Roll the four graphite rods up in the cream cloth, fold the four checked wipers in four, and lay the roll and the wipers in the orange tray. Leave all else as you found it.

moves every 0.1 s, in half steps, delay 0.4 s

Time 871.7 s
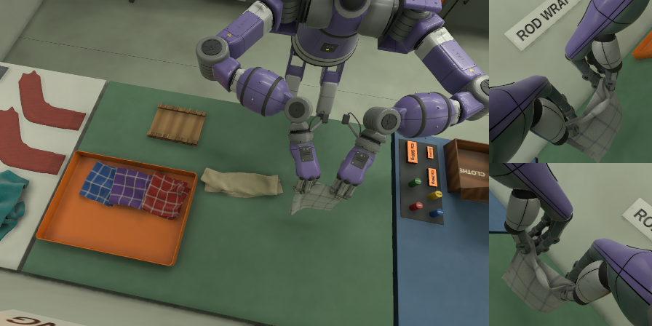C568 R537686306498593463519464409000t516538625i522553626m504553626r487547622e471652391 L559686304488593465551536578002t516460623i521443625m504443625r487448621e652650357

B508461500
B508460500
B508459501
B509459501
B509459500
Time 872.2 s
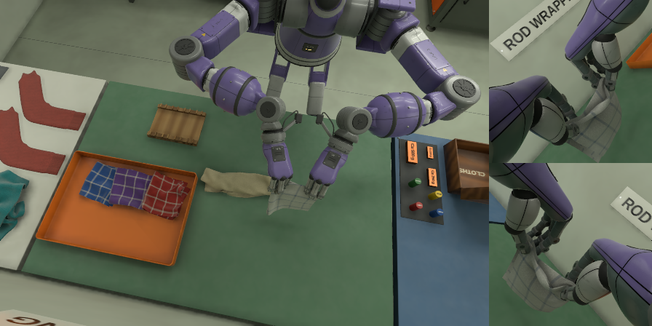C568 R519686305498593463519464409000t516538625i522553626m504553626r487547622e452652390 L542686303488593465551536578002t516460623i521443625m504443625r487448621e632650357

B509459500
B509457500
B509458500
B508458500
B508458500
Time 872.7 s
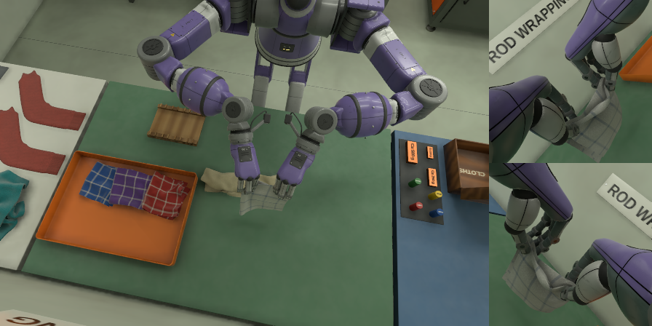C568 R498686305498593463519464409000t516538625i522553626m504553626r487547622e430652390 L520686303488593465551536578002t516460623i521443625m504443625r487448621e610650356

B508458500
B509459500
B509460500
B509460500
B508462500
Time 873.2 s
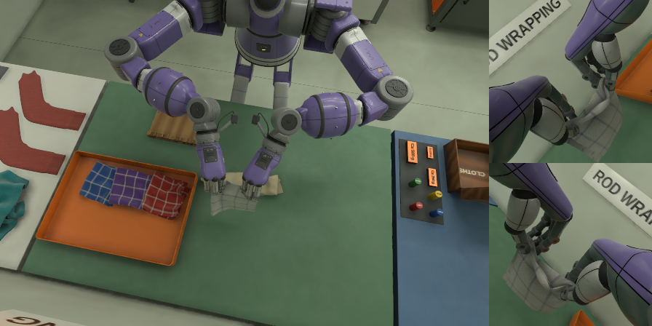C568 R473686305498593463519464409000t516538625i522553626m504553626r487547622e407652390 L496686303488593465551536578002t516460623i521443625m504443625r487448621e588650356

B507463500
B507464500
B507465500
B507467500
B507468500
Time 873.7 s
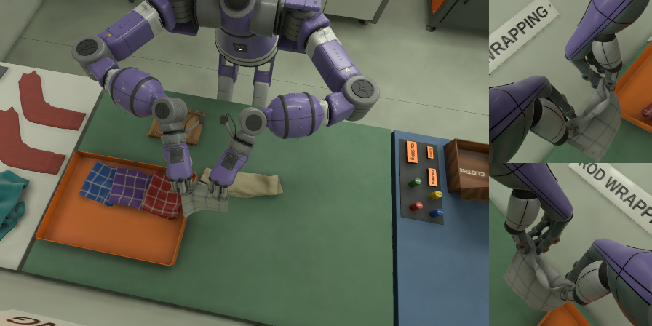C568 R454686304498593463519464409000t516538625i522553626m504553626r487547622e387652389 L477686302488593465551536578002t516460623i521443625m504443625r487448621e567650356

B506470500
B506472500
B505474500
B505477500
B504479500
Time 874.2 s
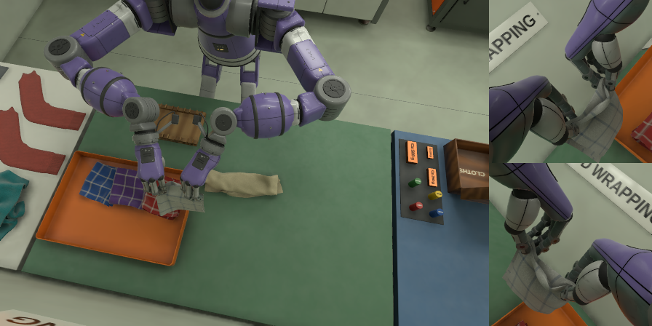C568 R435686304498593463519464409000t516538625i522553626m504553626r487547622e369652389 L457686302488593465551536578002t516460623i521443625m504443625r487448621e550650356

B504481500
B504483500
B503485500
B502487500
B502490500
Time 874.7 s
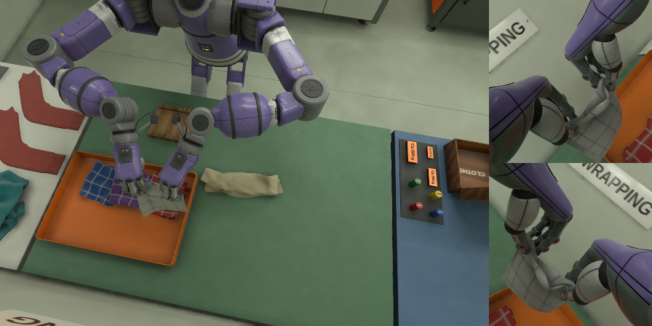C568 R423686304498593463519464409000t516538625i522553626m504553626r487547622e357652389 L446686302488593465551536578002t516460623i521443625m504443625r487448621e538650355

B502493500
B501495500
hold
hold
hold
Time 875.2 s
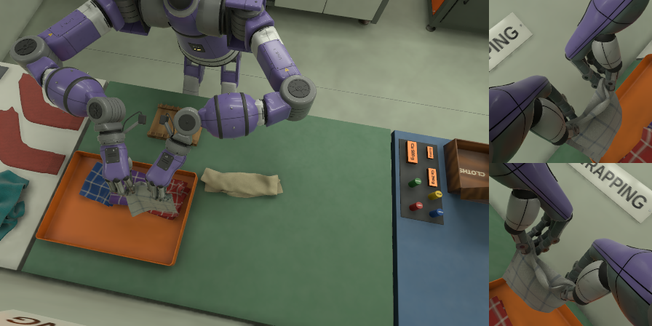C568 R416686304498593463519464409000t516538625i522553626m504553626r487547622e351652389 L439686302488593465551536578002t516460623i521443625m504443625r487448621e531650355

hold
hold
hold
hold
hold
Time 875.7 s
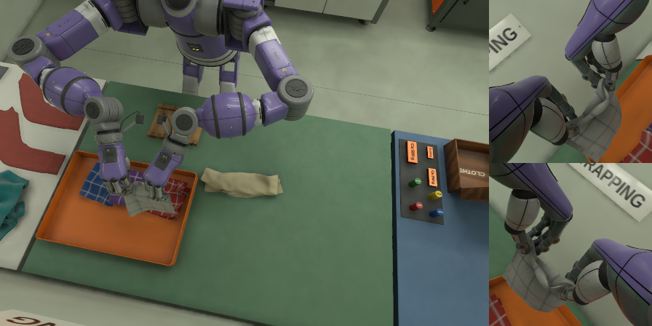C568 R416686304498593463519464409000t516538625i522553626m504553626r487547622e350652389 L438686302488593465551536578002t516460623i521443625m504443625r487448621e531650355

hold
hold
hold
R499500494 L499500494
R496500488497500500500 L496500488497500500500
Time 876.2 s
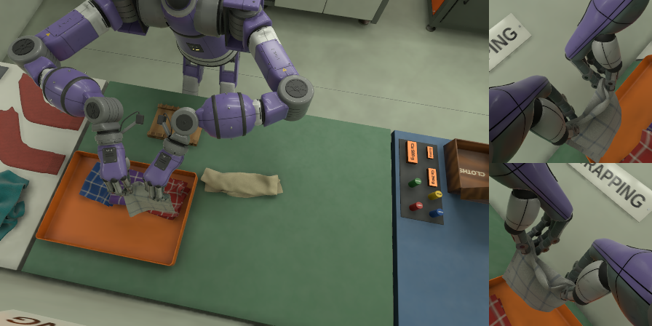C568 R416686304498593463519464409000t516538625i522553626m504553626r487547622e350652389 L438686302488593465551536578002t516460623i521443625m504443625r487448621e531650355

R493500478 L492500480
R491500474496500499500 L491500474496500502500
R490500466494500501500 L490500466494500501500
R489500460493500503500 L490502459493500500500
R487500456492500501500 L488500458492500501500
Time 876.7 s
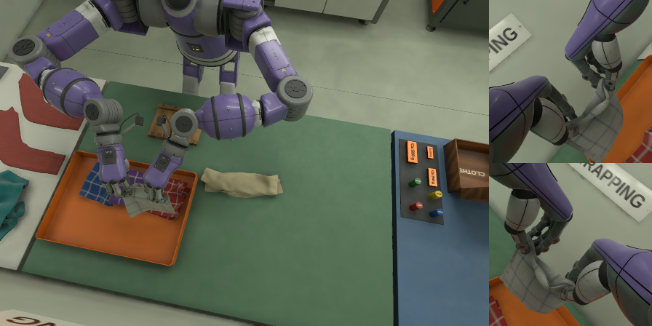C568 R415686302498592462519463409000t516538625i522553626m504553626r487547622e351653389 L438686300488592464551537578002t516460623i521443625m504443625r487448621e530651355

R488502458493502500500 L488500458492500501500
R490500459493502500500 L488500458493500503500e480500493
R489498456492500501500 L489500456493500503500
R489500456492500501500e516500487 L491500457492500501500
R491502457492500501500e516500487 L490502459492500501500
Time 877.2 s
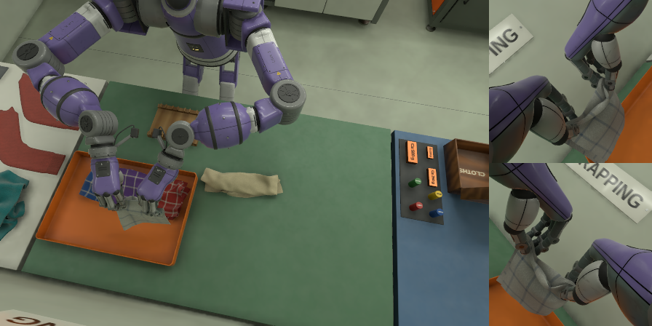C568 R412686290497590457519458411000t516538625i522553626m504553626r487547622e354655386 L434686288487590458551542575002t516459623i521443625m504443625r487448621e525653353

R491500457492500501500 L491500457492500501500
R489500456492500501500 L492500455492500501500
R489502453492500501500 L492502453492500501500
R492504453492500501500 L492506453492500501500
R491506450490500503500 L491506450490500503500
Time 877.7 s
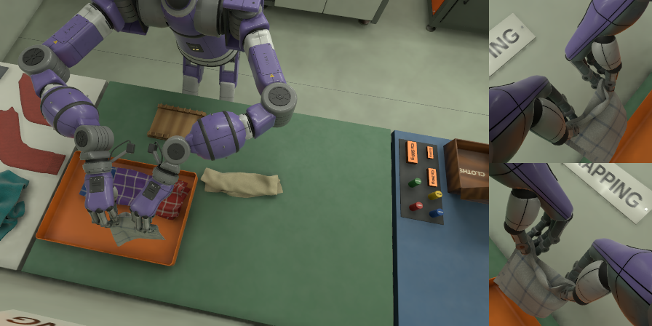C568 R409686278496587451520452414000t516538625i522553626m504553626r487547622e358655383 L432686277486587452550548572002t516459623i521443625m504443625r487448621e519654351

R490508452489502502500 L492506453490500503500
R490510454490500500500 L490508454492500501500
R492510455492500501500 L490510454490500500500e463508496
R493510461492500501500 L493512458492498501500
R494514467492500501500 L495514465492498501500
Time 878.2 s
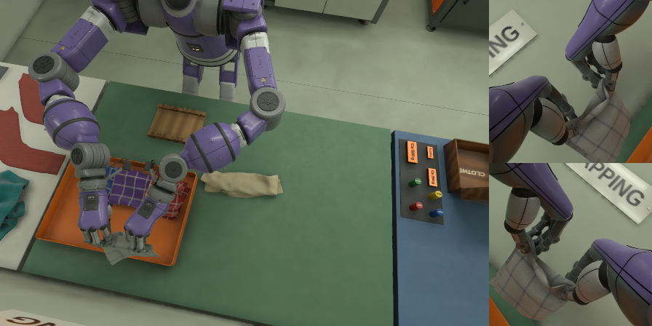C568 R407687267495583445520447418000t516538625i522553626m504553626r487547622e365658378 L430687265484583447549553569002t516459623i521443625m504442625r487448621e512657350

R493520471492500501500 L496520475492500501500
R496526478492500501500 L495526479492500501500
R499520487 L498520486
hold
hold
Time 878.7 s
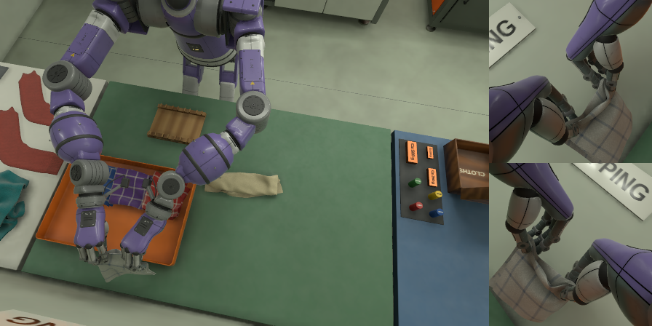C568 R405690257494579439521441422000t516538625i522553626m504553626r487547622e374661374 L428691255484579441549558565002t516459623i521443625m504442625r487448621e503660349

hold
hold
R498520496 L501520496497500500500
R499538494497500500500 L499538494
R501544506 L501544508
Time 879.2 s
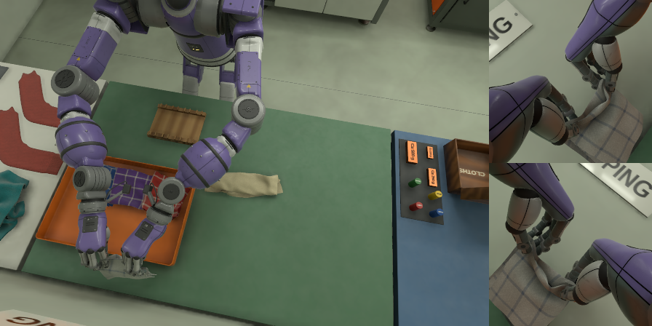C568 R405693255494578437521440423000t516538625i522553626m504553626r487547622e376664374 L427693253484578440548560564002t516459623i521443625m504442625r487448621e501663350

R504534522500500500500e481524513 L504530522
R505526535503500500500 L508526535503500500500
R507524539 L507526539
R505530538506502499500 L506528536506500499500
R505530535506500499500 L506530533e527512507
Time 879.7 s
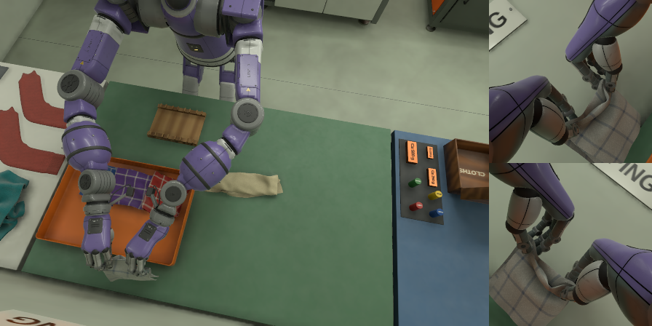C568 R405700257493577437522439423000t516538625i522553626m504553626r487547622e376669375 L428700255484577439548560563002t516459623i521443625m504442625r487448621e502669351

R507530532506500499500 L507530532506500499500
R507532532 L506534533
R507534529504500498500 L507532529506500499500
R505534528506500499500 L505534528
R505536528506500499500 L505536528504500498500
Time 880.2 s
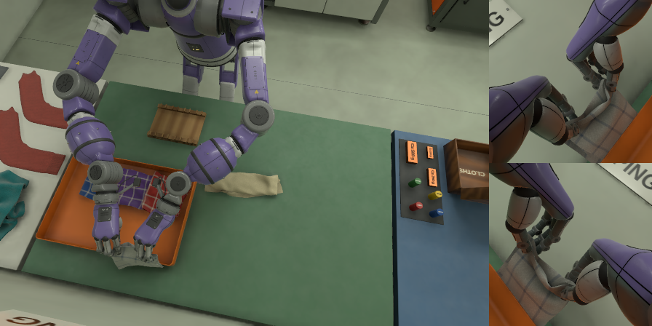C568 R407709267494580440521442421000t516538625i522553626m504553626r487547622e369675380 L430709265484580442548557566002t516459623i521443625m504442625r487448621e509673353

R505538528 L505538528
R503538527503500500500 L505538528503500500500
R506538526 L506538526
R506538526e494520515 L504538525
R506536526 L506536526
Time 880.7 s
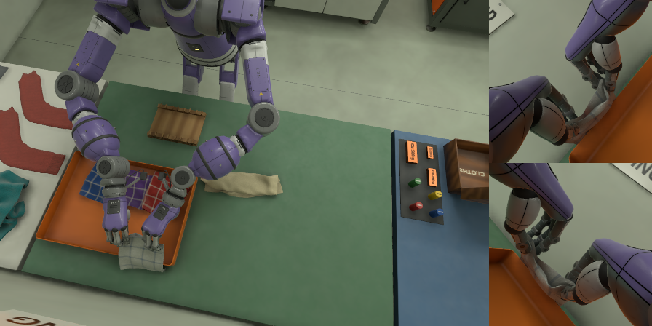C568 R408718274494582443520445419000t516538625i522553626m504553626r487547622e366681384 L431718273485582445549555568002t516459623i521443625m504442625r487448621e513678355

R504532529 L505534531
R505528535 L508528535e518516513
R507522539 L507520539
R509516540 L507516542
R506510536 L505510538
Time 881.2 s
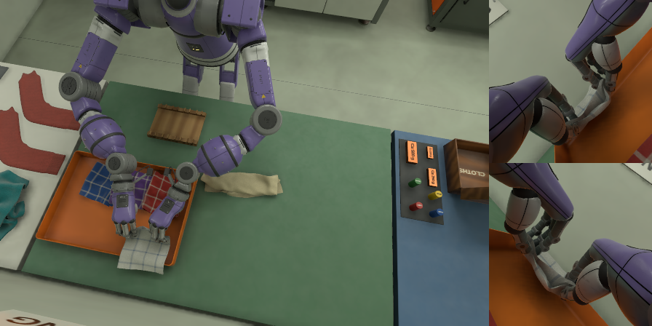C568 R409726281494582443520445419000t516538625i522553626m504553626r487547622e365687389 L432726279485582445549554568002t516459623i521443625m504442625r487448621e516685359

R507506532 L505508531
R504504525 L504502522
R503502517 L503502517
R501502508 L503500510
R500500503
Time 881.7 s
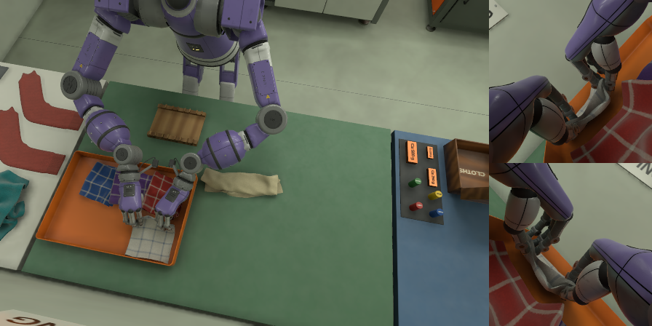C568 R411730291494582443520445419000t516538625i522553626m504553626r487547622e361691395 L434730289485582445549555568002t516459623i521443625m504442625r487448621e521689362

L500500500
hold
hold
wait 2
L498500499
hold
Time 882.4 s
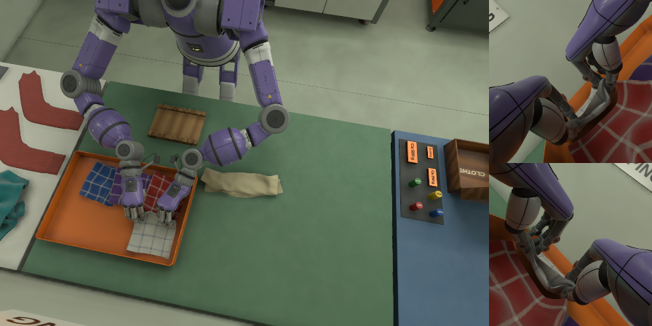C568 R412730293494582443520445419000t516538625i522553626m504553626r487547622e360692396 L434730291485582445549554568002t516459623i521443625m504442625r487448621e522689363

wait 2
R500500503t500515494i499490496m500496498r500502500 L500500503t500493498i500506498m501503499r500499500
R500498503t500504497i499500499m500504499r500508500 Lt500502499i500500499m500498499r500493501
R500498503t499492499i499510500m500512500r499517500 L500498503t499511501i500493500m500492500r500489500
R500498503t499488500i499514500m500512500r500518500 L502498504t499514501i500490500m500491500r500486500
R501500506t499487500i500514499m500511500 L501498506t499512501r500491500
R501498508t500493500i500507499m500505500 L503498507t500506501r500495500
R501496508t500498500 L501496508
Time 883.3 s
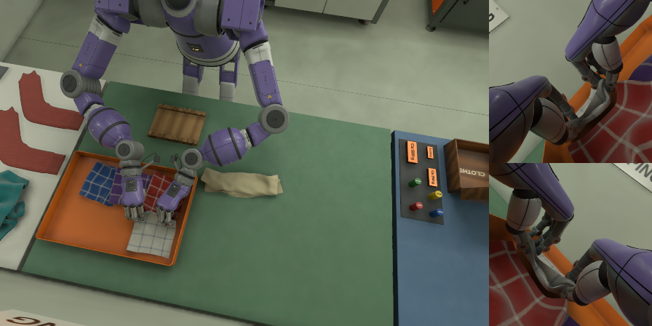C568 R412730293494582443520445419001t516538624i521554626m504555625r487552622e360692396 L434730291485582445549554568005t516461623i521442625m504441625r487444622e522689363

R501494508 L501496508
R503496510 L500496510
R502496511 L502496511
R502494511e492494501 L501494513e508492499
R502492511e492492501 L502494511
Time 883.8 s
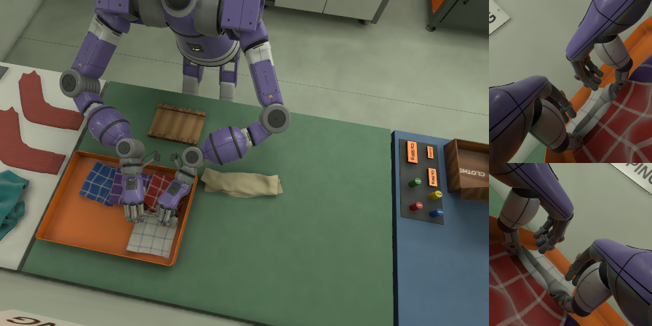C568 R412729295494582443520445419027t515526624i521568625m504568625r487567622e359692397 L435729293485582445549555568027t515474625i521433625m504433625r487433622e524689364

R504488512 L502488511
R502486511 L504484512
R502478511 L502476511
R502470511 L501470508
R501462508 L501460508
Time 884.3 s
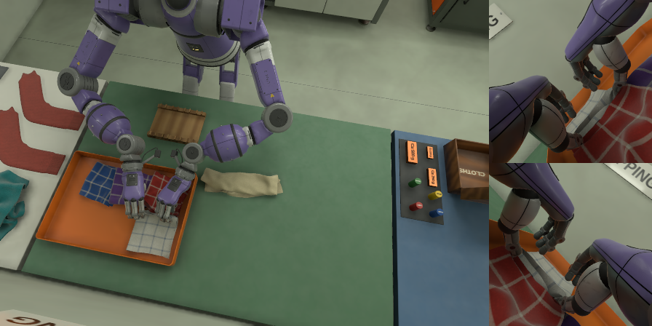C568 R413727298494582443520445419027t515526625i521568625m504568625r487568622e357691398 L435728296485582445549555568027t515474625i521433625m504433625r487433622e525688364

R503454507 L501456508
R502454504 L502454504
R500458503e489474492 L500458503e507474490
R499474502 L499474502
L500490500
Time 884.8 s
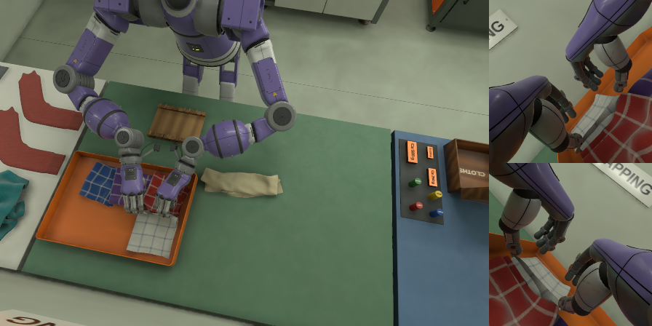C568 R413719301494582443520445419027t515526625i521568625m504568625r487568622e354688398 L436719299485582445549554568027t515474625i521433625m504433625r487433622e528685363

hold
hold
R500496503503502500500t500498500i500502500m500503500r500503500 L502496501503500500500t500502500i500498500m500498500r500497500
R498492506507502500500t500492500i500508500m500508500r500509500 L505492503507498497500t500507500i500492500m500492500r500492500
R499486509511504498500t500487500i500513500m500513500r500514500 L508488506511494498500t500513500i500487500m500487500r501488500
